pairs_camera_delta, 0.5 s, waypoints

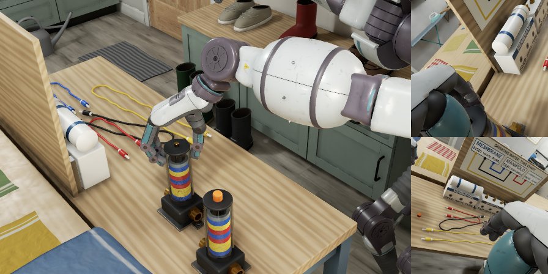R 101 -389 1404, 4 81 59, -95 21 -21, 119, tips 21 -14 152, 30 130 154, 6 130 155. L -61 33 1124, 5 82 57, 100 -6 0, 50, tips 22 -21 153, 30 -91 155, 5 -92 155. Camera 859, -5 -81 -59

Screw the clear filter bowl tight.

R: position x=+0 y=+0 z=+0 rotation rx=+0.1 ry=+0.0 rz=+0.0 thumb thumb_x=+0 thumb_y=+0 thumb_z=+0 index index_x=+0 index_y=+0 index_z=+0 | L: position x=+3 y=+1 z=-1 rotation rx=+2.9 ry=+34.9 rz=+24.8 grip=-14 thumb thumb_x=+0 thumb_y=-15 thumb_z=-2 index index_x=+0 index_y=+9 index_z=-1 middle middle_x=+0 middle_y=+6 middle_z=-2
